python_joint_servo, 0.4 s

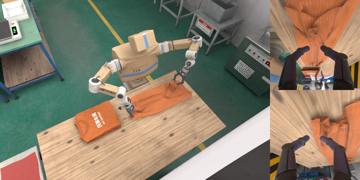R joints 123 47 -116 108 -63 18 1, 427 -263 901, 14 26 -96, -89 47 0, 30, tips 0 -24 145, 0 22 146. L joints 125 57 -105 122 -69 28 -14, 348 246 941, 3 -38 -93, 100 8 0, 31, tips 0 24 146, 0 -23 146. Torso joints 402. Base. Camera 966 -543 2178, -49 26 -83, 46 89 1
right.servo_j([2.146, 0.824, -2.025, 1.881, -1.092, 0.318, 0.014])
right.gripper.move(0.030)
right.move_thumb(0.000, -0.024, 0.145)
right.move_index(0.000, 0.022, 0.146)
left.servo_j([2.181, 1.002, -1.824, 2.123, -1.204, 0.488, -0.245])
left.gripper.move(0.031)
left.move_thumb(0.000, 0.024, 0.146)
left.move_index(0.000, -0.023, 0.146)
torso.move(0.402)
base.move(0.000, 0.000, 0.000)

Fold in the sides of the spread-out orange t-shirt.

right.servo_j([2.116, 0.828, -2.046, 1.923, -1.074, 0.344, -0.226])
right.gripper.move(0.031)
right.move_thumb(0.000, -0.025, 0.146)
right.move_index(0.000, 0.024, 0.147)
left.gripper.move(0.030)
